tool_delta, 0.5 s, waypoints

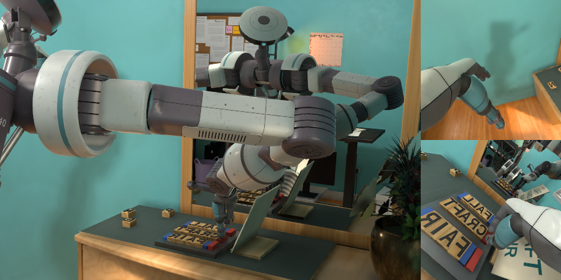R 58 583 1612, 1 100 6, 23 -6 97, 0, tips 21 44 152, 24 73 154, 9 54 92. L -597 164 1882, 0 100 0, -25 0 -97, 119, tips 22 14 152, 30 -130 154, 6 -130 154. Camera 649, 1 17 98, 100 -3 0

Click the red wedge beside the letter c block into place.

R499498522508500500506t501494502i500501500m500501501 L500500500
